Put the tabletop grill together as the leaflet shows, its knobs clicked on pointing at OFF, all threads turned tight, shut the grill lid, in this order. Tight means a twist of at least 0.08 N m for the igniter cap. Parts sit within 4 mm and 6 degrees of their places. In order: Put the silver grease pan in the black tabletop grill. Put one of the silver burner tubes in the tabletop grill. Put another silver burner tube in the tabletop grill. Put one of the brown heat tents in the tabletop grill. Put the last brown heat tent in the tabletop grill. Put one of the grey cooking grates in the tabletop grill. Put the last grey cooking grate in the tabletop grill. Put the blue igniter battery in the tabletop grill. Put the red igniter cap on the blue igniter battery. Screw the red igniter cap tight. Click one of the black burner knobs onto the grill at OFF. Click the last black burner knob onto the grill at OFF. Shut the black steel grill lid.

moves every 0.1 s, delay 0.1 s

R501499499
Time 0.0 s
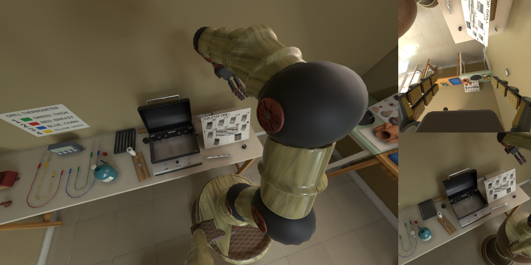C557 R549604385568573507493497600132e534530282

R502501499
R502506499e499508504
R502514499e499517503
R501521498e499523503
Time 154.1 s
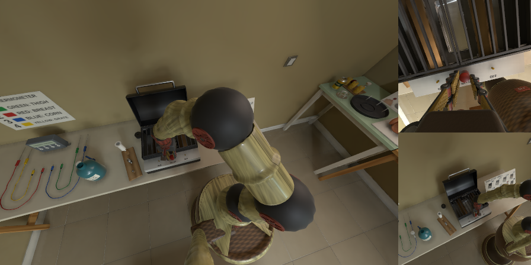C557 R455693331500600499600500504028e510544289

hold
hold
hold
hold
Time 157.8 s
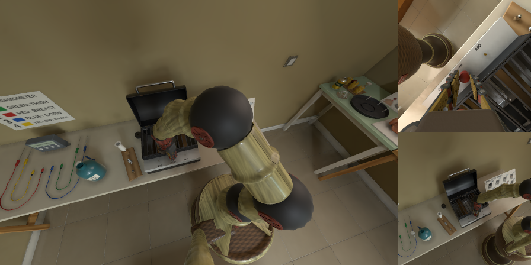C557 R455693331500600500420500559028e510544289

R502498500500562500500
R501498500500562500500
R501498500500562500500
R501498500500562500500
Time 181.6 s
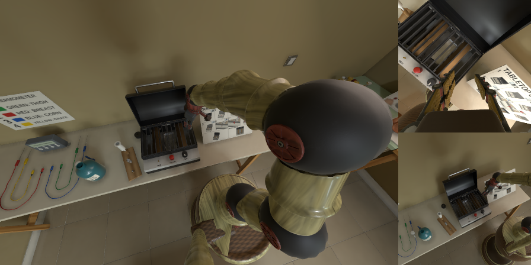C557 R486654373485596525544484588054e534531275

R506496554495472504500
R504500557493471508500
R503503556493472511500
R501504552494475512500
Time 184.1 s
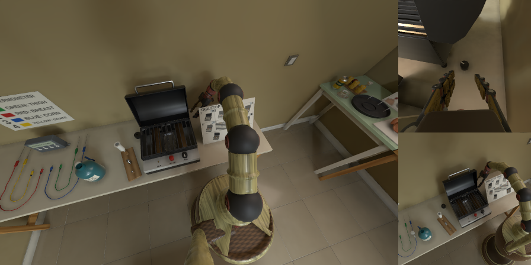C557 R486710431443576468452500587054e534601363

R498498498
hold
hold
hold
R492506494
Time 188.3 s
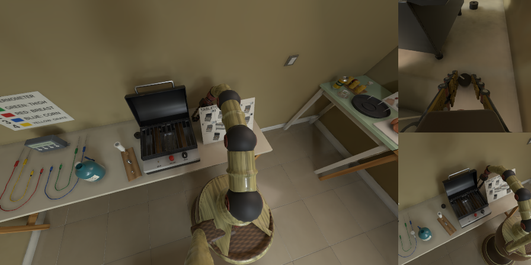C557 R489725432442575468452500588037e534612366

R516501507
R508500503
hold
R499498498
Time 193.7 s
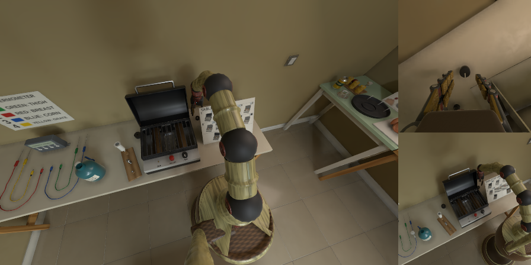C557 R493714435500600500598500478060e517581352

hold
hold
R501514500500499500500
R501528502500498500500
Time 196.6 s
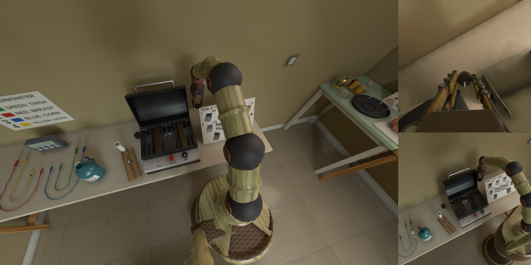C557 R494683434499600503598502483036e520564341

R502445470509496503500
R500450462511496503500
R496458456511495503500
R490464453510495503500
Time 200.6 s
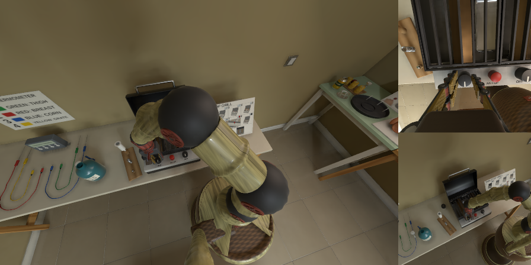C557 R434693326500600501597499525036e495545290

R501503499
hold
R501498499
hold
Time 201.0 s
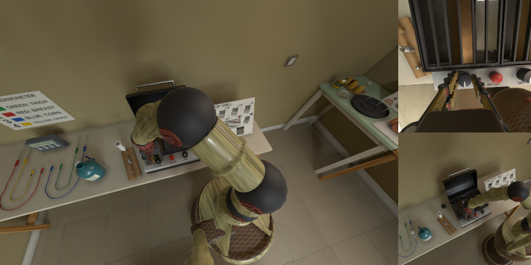C557 R434694326500600501597500525036e494546291

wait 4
R501501500
R501503500
R501505499
R501507499
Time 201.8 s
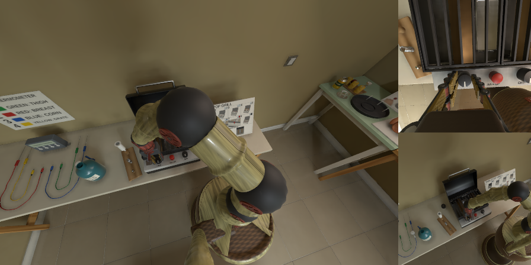C557 R434695326500600501597500525036e494546291

R501508499
R501507499
R500503500
R501500500
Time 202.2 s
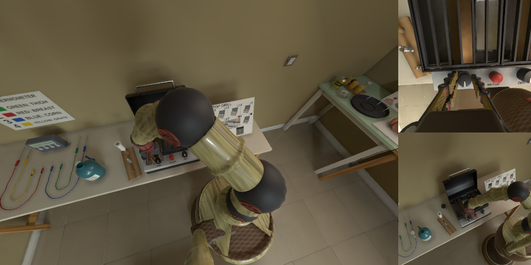C557 R434695326500600501597499525036e493547292

R501498499
R501496499500500501500
hold
hold
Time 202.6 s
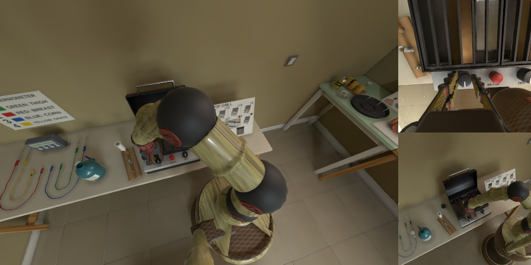C557 R435695326500600501597500525036e495546291

hold
R500497499500500500514
R500498500
R500498500500500501500
hold
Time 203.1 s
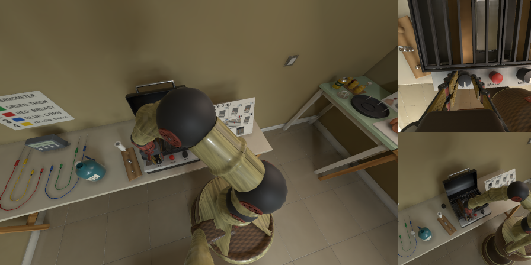C557 R435695326501600501597499525036e494546291

hold
R501498499
hold
hold
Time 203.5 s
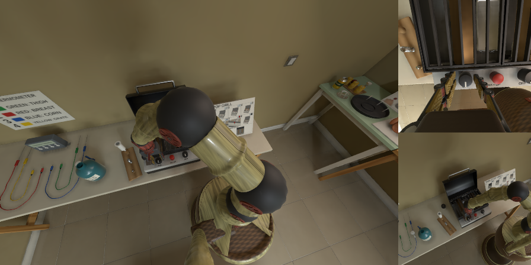C557 R434695326500600501597500525050e495546291

hold
hold
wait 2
R502483499
R502467500500500500486
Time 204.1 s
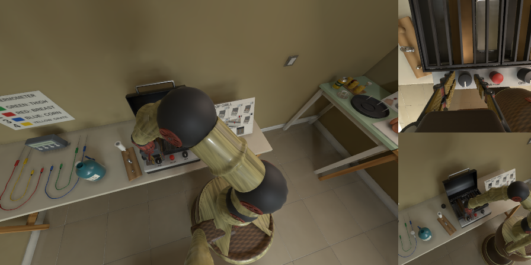C557 R434695326500600501597500525051e495546291

R502450502500498500500
R503443504501496500500
R503439511502491500500
R504442518503486500500
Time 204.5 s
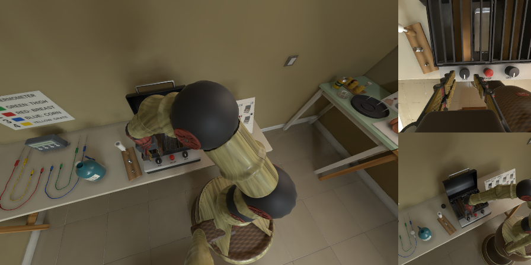C557 R435677327499600502596500528048e504539286

R505445526504479499500
R505448532506474499500
R506452538507470499500
R507455540508468498500
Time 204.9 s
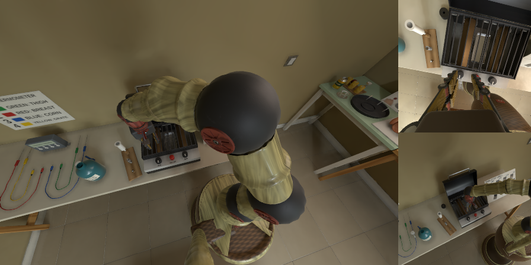C557 R436654337498600507585498553037e514533282

R508456541509467497500
R507457541509467496500
R507457541510468495500
R506458542510468495500
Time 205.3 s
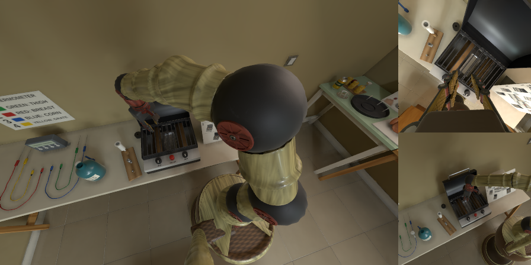C557 R438636354495598517551488585037e519530281

R505459544510469495500
R504462548509471494500
R501468552508475494500
R498475555508478494500
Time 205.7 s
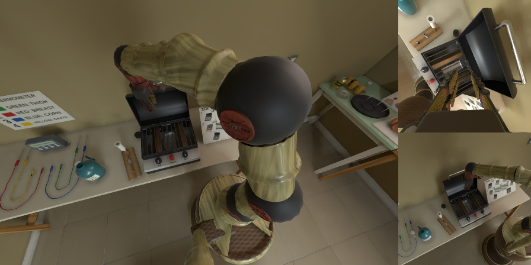C557 R439620373492596527508474596037e519529284

R495483557507482495500
R494490557506487497500
R493496553504492498500
R492500546503495499500
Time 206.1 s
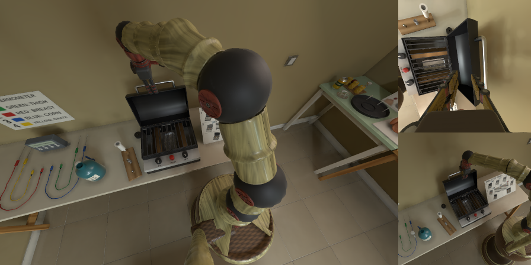C557 R437612397491594532480466592036e513533296

R493503535
R495503524
R498500511
hold
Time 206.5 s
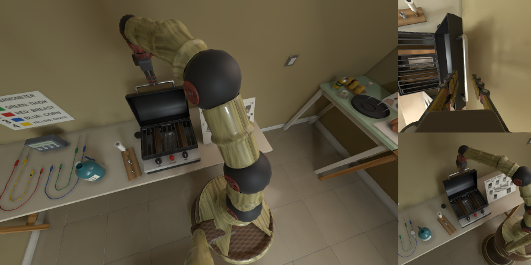C557 R434614411491594533475465590037e506539306

R502499498
hold
hold
hold
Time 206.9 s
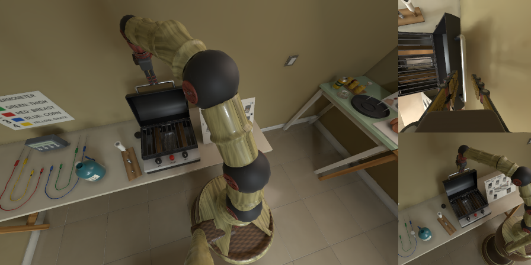C557 R433614413490593534476464590037e506540308

R501499500
R502498500
hold
R502498499
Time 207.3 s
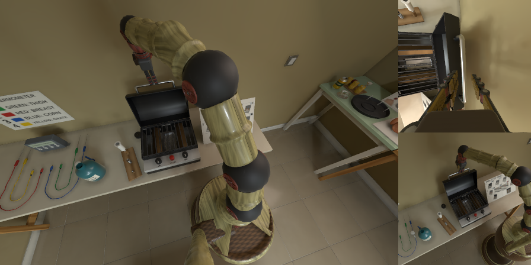C557 R433614414490593534476464590037e506540307

hold
hold
R500512503
R498524507
R498528508
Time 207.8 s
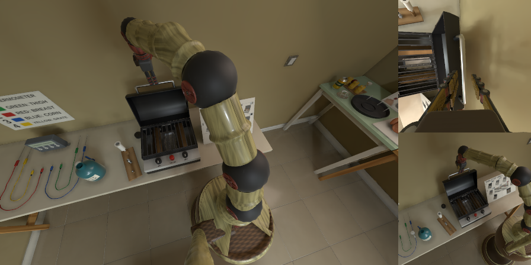C557 R432618415490593534476464590037e505540309

R499519506
R501510501
hold
hold
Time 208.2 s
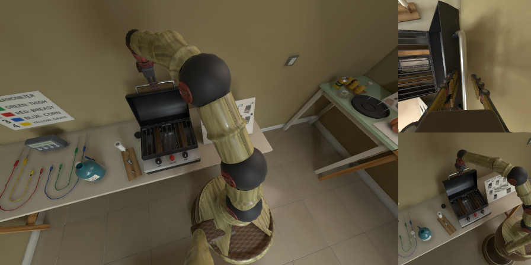C557 R432626417491593534476465590037e504543311

R502497499500500500464
hold
hold
hold
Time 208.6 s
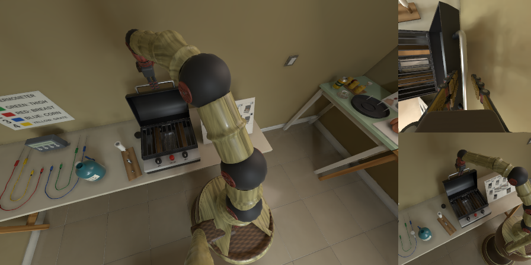C557 R431625417491593534476465590036e503543311

hold
hold
hold
hold
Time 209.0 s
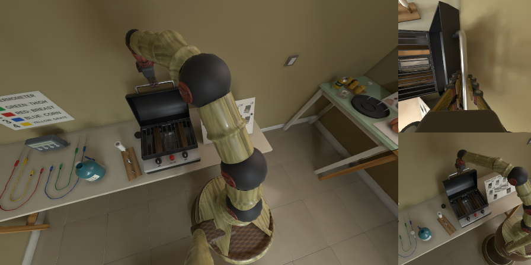C557 R431625417491593534476465590015e503543311

hold
hold
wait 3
R504496491
R508493481
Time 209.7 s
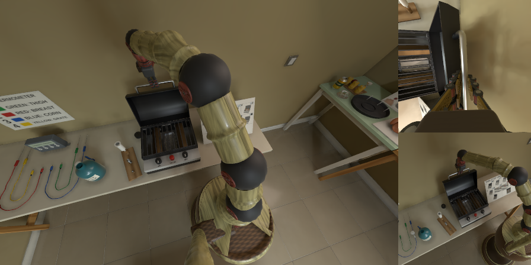C557 R431625417491593534476464590015e503543311

R512490464499500500500
R516490451
R517493444497500499500
R517498443
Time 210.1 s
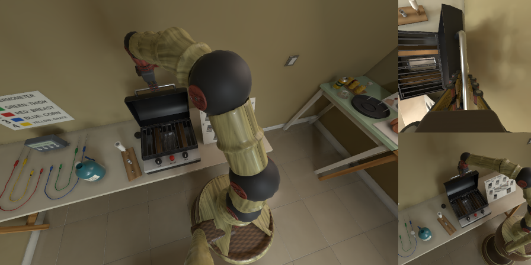C557 R436622402490593535476463590015e510537300

R517504444496500499500
R516508445
R516513447496500499500
R515517448
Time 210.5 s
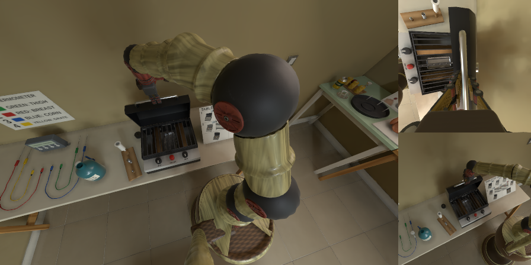C557 R442624380490594532476466591015e519530287

R515521449497500499500
R514525450
R513529454497501499500
R512532456
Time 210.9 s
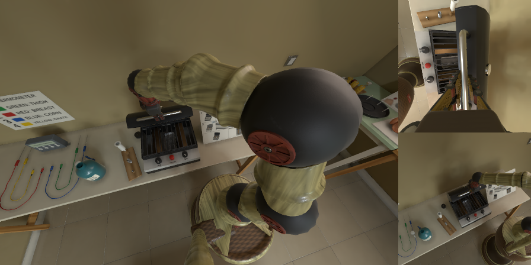C557 R447634360491595530475468592015e526528276

R511536459498500500500
R510538462497500500500
R509540466
R508543470497501500500
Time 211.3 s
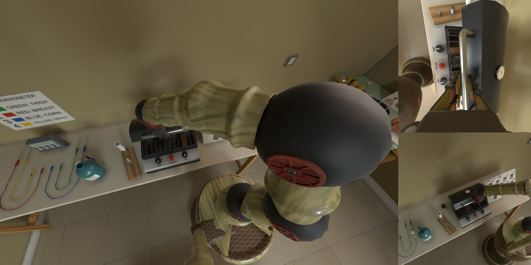C557 R451650343492595529475470592015e530529272

R507545474497501500500
R506544479
R504539484498500500500
R503533489
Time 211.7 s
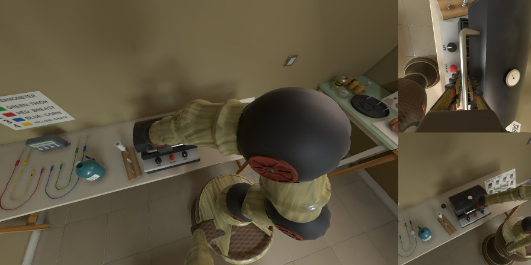C557 R454670333493596527475472592015e525532273

R502523493498501500500
R501515495
R501507497
R500503498499500501500
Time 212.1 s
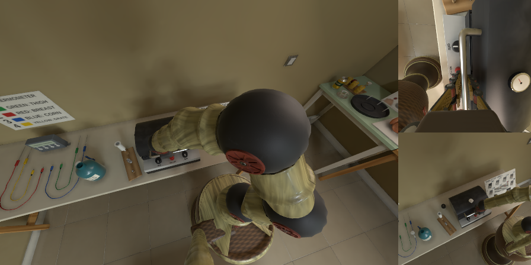C557 R455680330494596526475473593015e520535276

R500501499
R500500499
R500499499
R500499499
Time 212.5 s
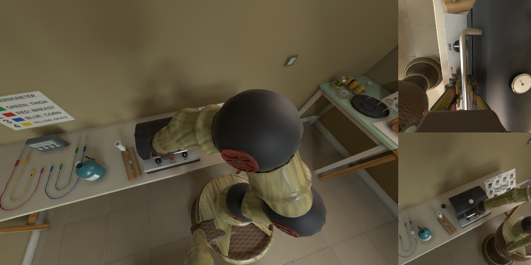C557 R455682330493596526474474593015e518536277

R500499499
R500499499
hold
R500498500
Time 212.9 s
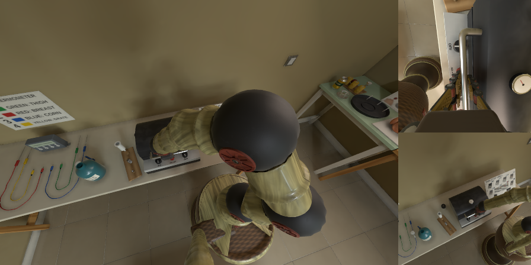C557 R455683330493596526474474593015e518536277

R500499500
R500499499
R500499500
R500498500
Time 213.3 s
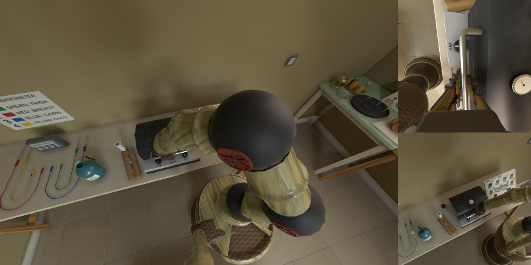C557 R455684330493596526474474593015e517537278

hold
R500496500
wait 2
R500496500499501500521
R500495500
hold
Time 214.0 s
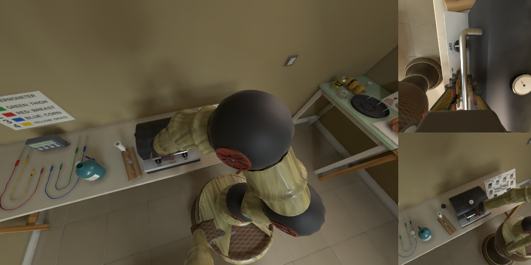C557 R455685330493597525475474593015e517537278

R500495500500500501500
hold
hold
hold
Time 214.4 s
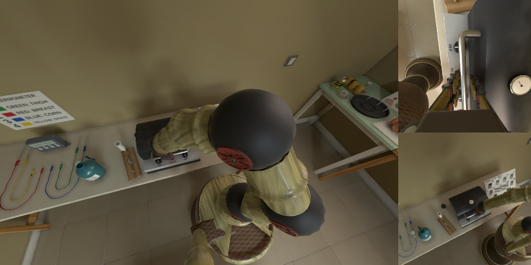C557 R455684330493597525475474593025e517536278

hold
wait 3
R502498498
hold
hold
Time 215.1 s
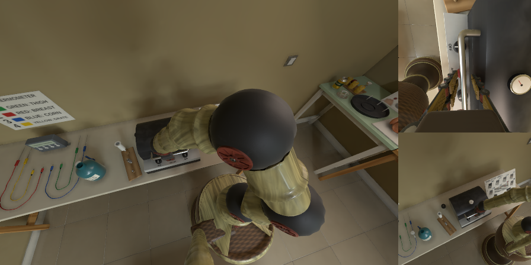C557 R455684330493597525475474593036e518536278

hold
R502485496
R503471492
R504458489
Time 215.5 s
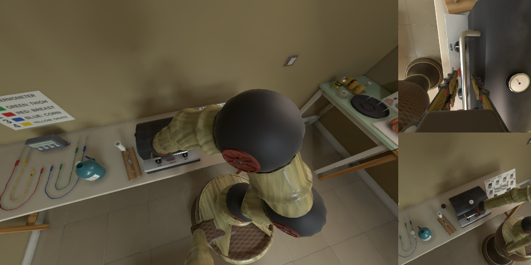C557 R456680329493597525475474593036e519536276

R506453487
R505452487
R504456488
R503464491
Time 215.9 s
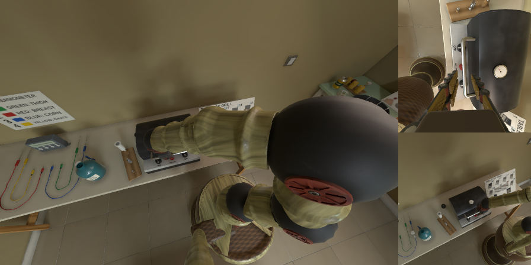C557 R457662324492596525475474593036e532530268

R502473493
R501484496
hold
hold
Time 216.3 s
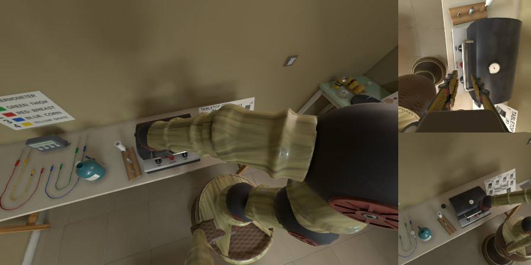C557 R457653322493597525475474593036e540528264

hold
hold
hold
hold
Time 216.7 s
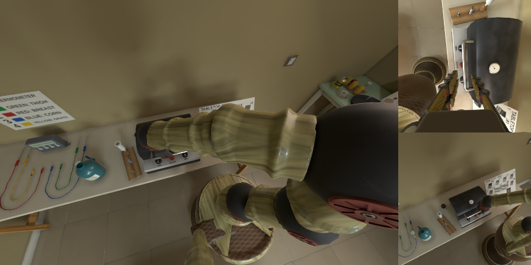C557 R457653322493597525475474593036e540528264

hold
hold
hold
hold
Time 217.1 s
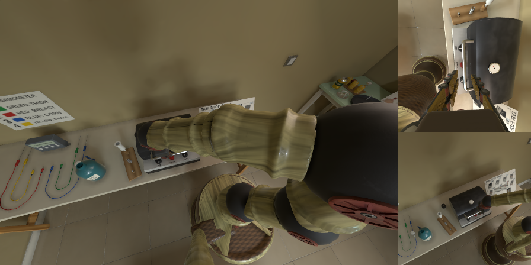C557 R457653322493597525475474593036e540528264

hold
hold
hold
hold
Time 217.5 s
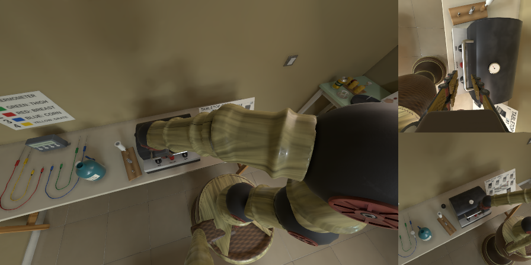C557 R457653322493597525475474593036e540528264

done
